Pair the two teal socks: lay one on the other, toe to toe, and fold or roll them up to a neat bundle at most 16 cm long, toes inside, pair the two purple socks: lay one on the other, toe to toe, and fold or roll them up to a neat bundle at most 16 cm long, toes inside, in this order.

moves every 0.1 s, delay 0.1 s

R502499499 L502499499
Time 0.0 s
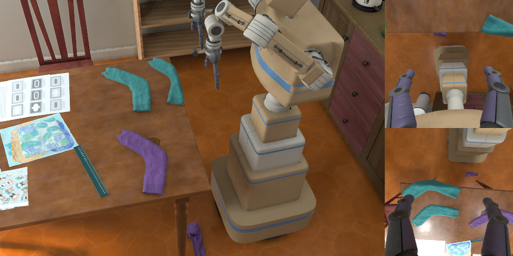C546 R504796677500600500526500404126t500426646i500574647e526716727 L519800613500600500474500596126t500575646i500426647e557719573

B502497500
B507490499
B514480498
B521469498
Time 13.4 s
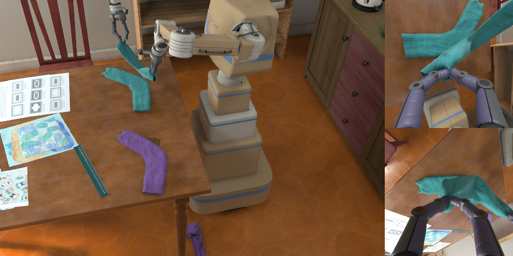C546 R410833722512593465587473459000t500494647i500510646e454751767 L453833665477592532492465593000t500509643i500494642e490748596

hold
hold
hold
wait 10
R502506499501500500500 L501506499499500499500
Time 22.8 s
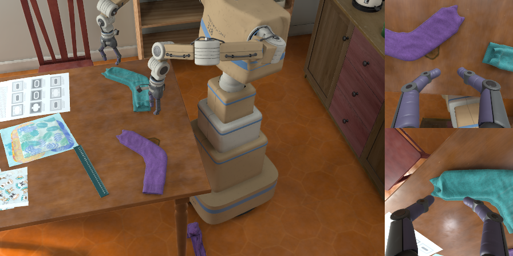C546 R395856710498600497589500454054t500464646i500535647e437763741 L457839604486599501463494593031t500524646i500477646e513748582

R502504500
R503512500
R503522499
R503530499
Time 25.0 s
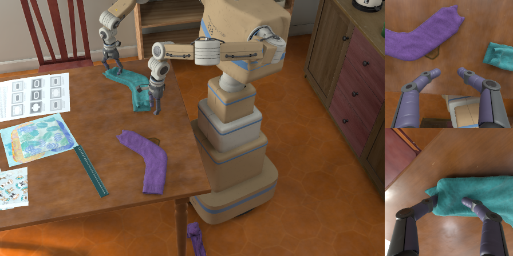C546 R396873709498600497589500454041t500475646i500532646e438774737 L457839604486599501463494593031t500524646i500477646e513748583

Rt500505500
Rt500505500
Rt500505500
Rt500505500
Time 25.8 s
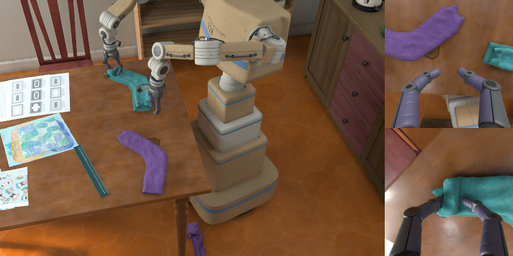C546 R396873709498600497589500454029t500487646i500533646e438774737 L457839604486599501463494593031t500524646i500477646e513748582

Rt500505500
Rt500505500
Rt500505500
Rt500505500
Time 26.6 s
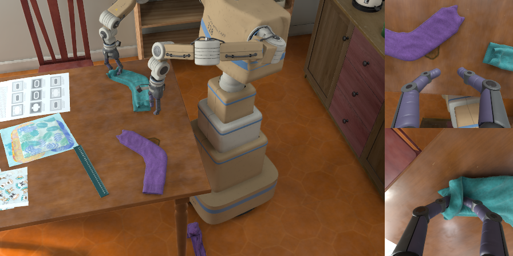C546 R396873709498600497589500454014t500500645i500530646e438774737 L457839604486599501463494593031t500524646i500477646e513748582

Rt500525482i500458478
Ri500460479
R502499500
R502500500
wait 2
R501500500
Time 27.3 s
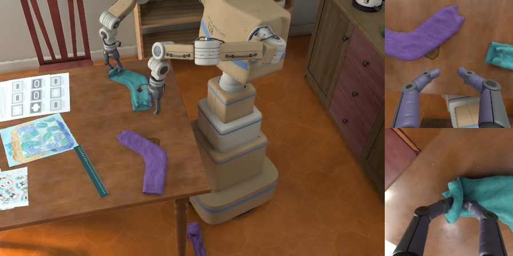C546 R396873709498600497589500454002t500504642i500523644e438774737 L457839604486599501463494593031t500524646i500477646e513748582

hold
hold
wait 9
R504493498500501500500
R507484495500503500500
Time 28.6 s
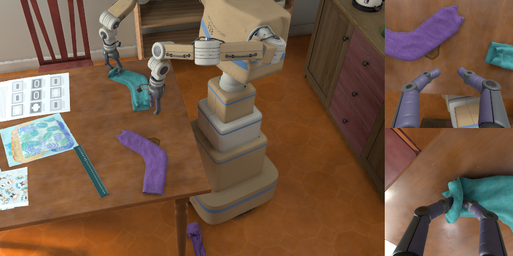C546 R396873709498600497589500454002t500504642i500523644e438774737 L457839604486599501463494593031t500524646i500477646e513748583

R510472490500505501500
R514464485500507500500
R519461480500512500500
R523462475501516499500
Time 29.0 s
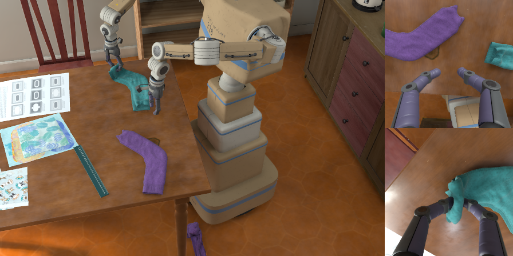C546 R400862705498600497585500447002t500504642i500523644e437766741 L457839604486599501463494593031t500524646i500477646e513748582

R525465472501519499500e500482488
R528468468501520499500e501479481
R531474465501520499500e501479477
R533481463501520499500e503482469
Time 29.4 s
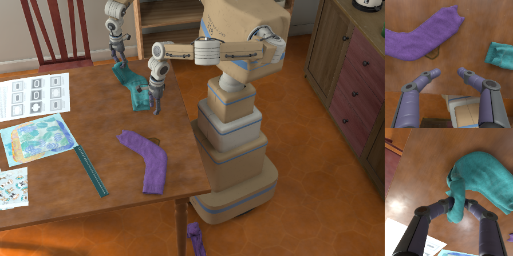C546 R410849693497600499567501426002t500504642i500522644e438758736 L457839604486599501463494593031t500524646i500477646e513748582

R533492462502519501500e504489464
R533503462503519503500e506496457
R533513462503520504500t500524483e508503453
R531520465503519504500
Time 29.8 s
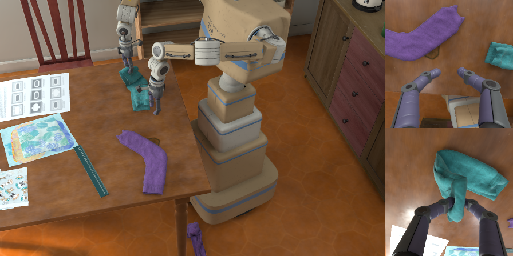C546 R424847677495600503545505411002t500504642i500522644e440755720 L457839604486599501463494593031t500524646i500477646e513748583

R528525468503518504500
R524528472502517505500t500524482
R518528481501513505500
R512527488501509504500
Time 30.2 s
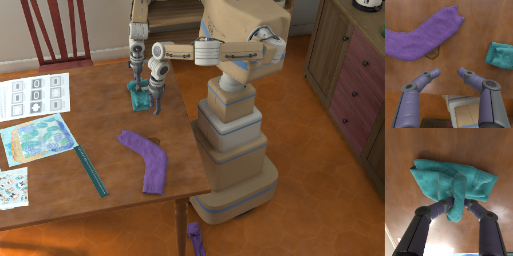C546 R434858665490599509521511403002t500505643i500523644e445764704 L457839604486599501463494593031t500524646i500477646e513748583

R507523494501506503500
R505519496500504503500
R503510499
R501502501
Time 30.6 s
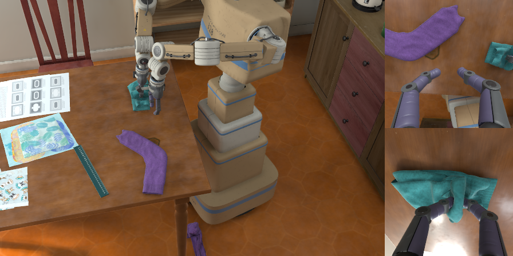C546 R437868662486598511513513402002t500505643i500523644e448771699 L457839604486599501463494593031t500524646i500477646e513748582

R501499501500500500500
hold
hold
hold
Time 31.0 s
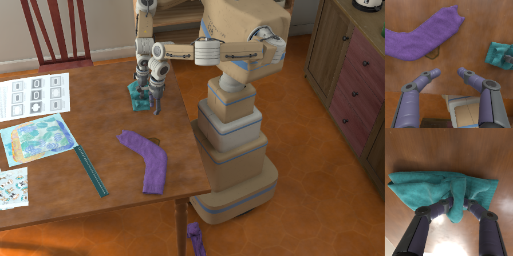C546 R436868662486598511513513402002t500505643i500523644e448771699 L457839604486599501463494593031t500524646i500477646e513748582

hold
hold
R500499500
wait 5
Rt500519486i500463482
Rt500497498i500481494
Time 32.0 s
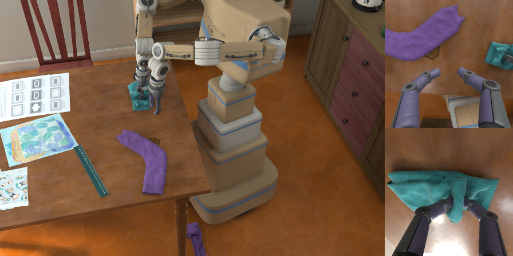C546 R436868662486598511513513402002t500504643i500523644e448771699 L457839604486599501463494593031t500524646i500477646e513748582

Rt500470503i500504501
Rt500466503i500514502
Rt500463502i500521503
Rt500482500i500513501
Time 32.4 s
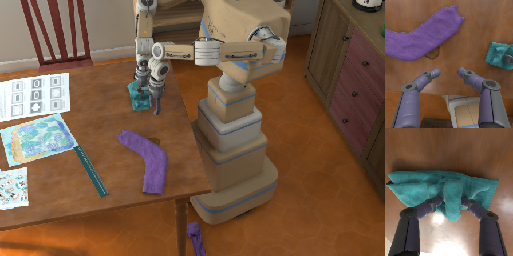C546 R436868662486598511513513402045t500469646i500531646e448771699 L457839604486599501463494593031t500524646i500477646e513748582

Rt500494500i500504500
hold
hold
Rt500501500
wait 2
R501494501
R501487501
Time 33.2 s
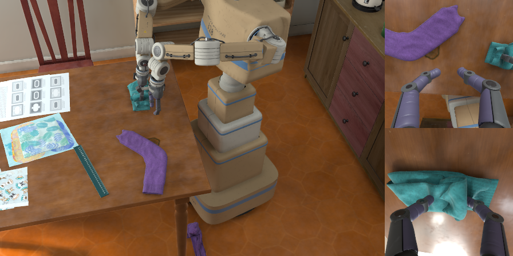C546 R436868662486598511513513402055t500464646i500536646e448770699 L457839604486599501463494593031t500524646i500477646e513748582

R501477502
R500468503e498473502
R499466512499500499500e495468513
R498469526497500496500
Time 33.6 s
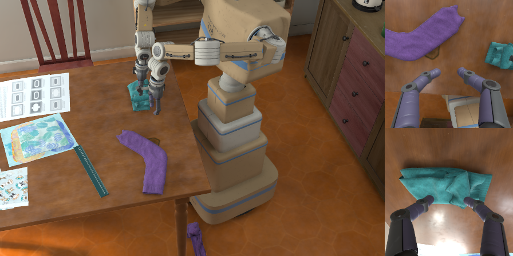C546 R436857663486599510513512402055t500464646i500536646e446761702 L457839604486599501463494593031t500524646i500477646e513748582

R496478540495500493500
R494488549494500491500
R495495546494500491500
R497497534495500493500
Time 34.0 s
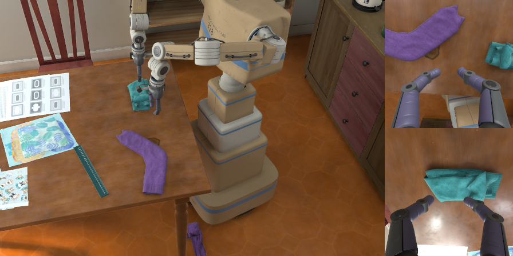C546 R434851681497600502514502401055t500464646i500536646e439756727 L457839604486599501463494593031t500524646i500477646e513748582

R499498519
hold
hold
hold
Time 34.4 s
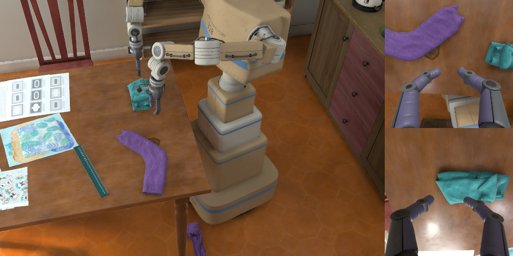C546 R433851685500600500514500401055t500464646i500536646e438756733 L457839604486599501463494593031t500524646i500477646e513748582

hold
R500506501
R499515501500499500500
R498528502500498500500e499516493
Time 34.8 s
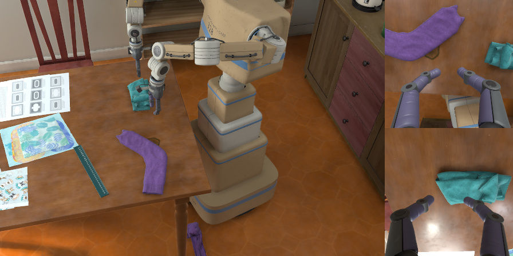C546 R433854686500600500514500401055t500464646i500536646e438758732 L457839604486599501463494593031t500524646i500477646e513748582

R497537502500497500500
R498537502
R499531501
R501520500
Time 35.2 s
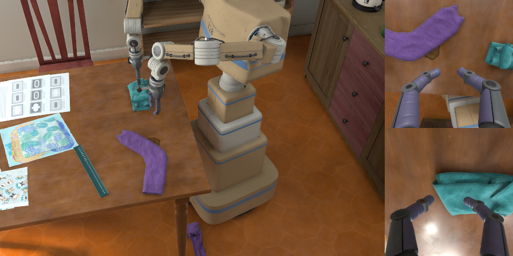C546 R431869686501600500517500401055t500464646i500536646e438767730 L457839604486599501463494593031t500524646i500477646e513748582

R501512500
R501506500
hold
Ri500501501
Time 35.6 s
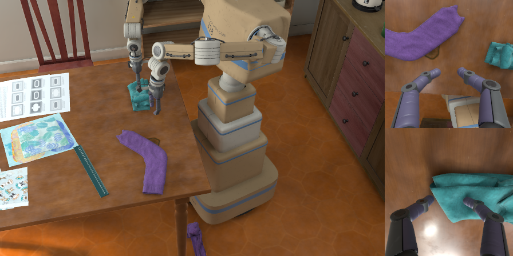C546 R431872686500600500517500401054t500464646i500535646e438770729 L457839604486599501463494593031t500524646i500477646e513748582

hold
Ri500501502
R502500501t500505500i500496501
hold
Rt500505500i500496501
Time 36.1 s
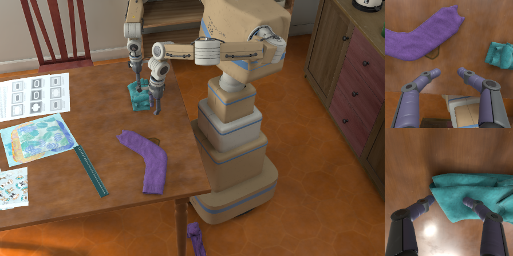C546 R431872686500600499517499401049t500467646i500533646e438770730 L457839604486599501463494593031t500524646i500477646e513748583

Rt500505500i500496501
Rt500505500i500496500
Rt500505500i500495500
Rt500505500i500500501
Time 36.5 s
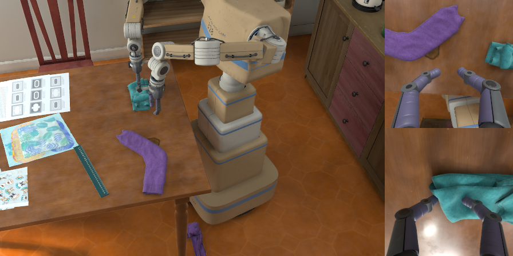C546 R431872686500600499517499401042t500473646i500532646e438770730 L457839604486599501463494593031t500524646i500477646e513748583

Rt500505500i500501500
Rt500505500
Rt500505500
Rt500505500i500501501
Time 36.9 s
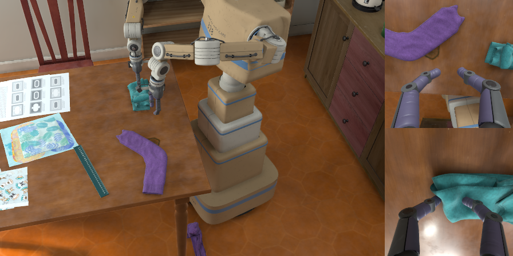C546 R431872686500600499517499401037t500479646i500533646e438770730 L457839604486599501463494593031t500524646i500477646e513748583

Rt500505500
Rt500505500
Rt500505500
Rt500505500
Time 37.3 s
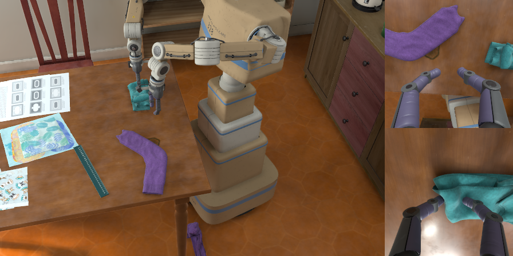C546 R431872686500600499517499401032t500485646i500533646e438770730 L457839604486599501463494593031t500524646i500477646e513748583

R501501501t500505500
Rt500505500
Rt500506500
Rt500506500
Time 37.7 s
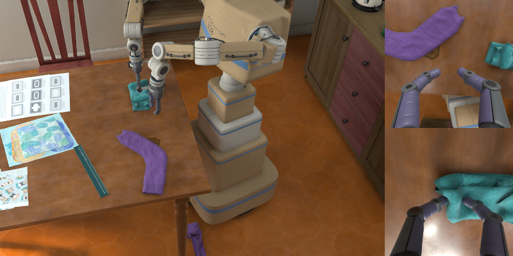C546 R431872686500600499517499401026t500491647i500534646e438770730 L457839604486599501463494593031t500524646i500477646e513748583

R502500501t500506500
Rt500507500
Rt500507496i500491499
Rt500518489i500471492
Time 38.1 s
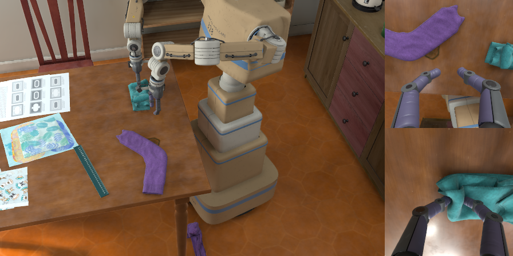C546 R431872686500600499517499401019t500498646i500533646e438770730 L457839604486599501463494593031t500524646i500477646e513748583

Rt500526481i500456481
Rt500524482i500457479
Rt500523484
hold
hold
R501500501t500523483
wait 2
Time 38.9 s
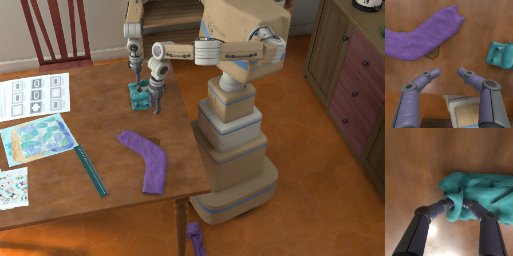C546 R431872686500600500517500401002t500505642i500524644e438770729 L457839604486599501463494593031t500524646i500477646e513748582

R502492499
R502483497
R503472491
R504464485t500524483
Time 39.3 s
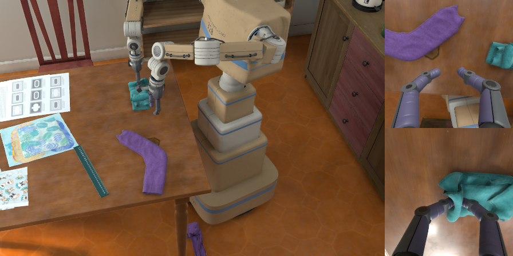C546 R431867685500600500517500401002t500505642i500524644e438766729 L457839604486599501463494593031t500524646i500477646e513748583

R506461476500499500500
R507466469501499501500i500459479
R508481461504500502500
R509497457507500503500
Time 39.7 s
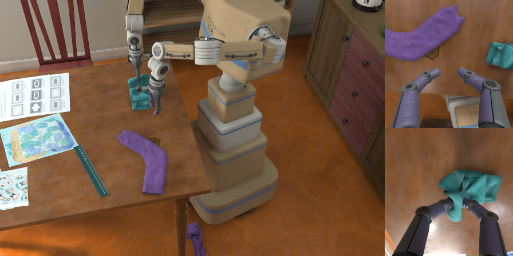C546 R434854673499600502517502402002t500505643i500524645e440760719 L457839604486599501463494593031t500524646i500477646e513748583

R509513461507499503500
R507522472506499503500
R504523485t500524482
R502518494
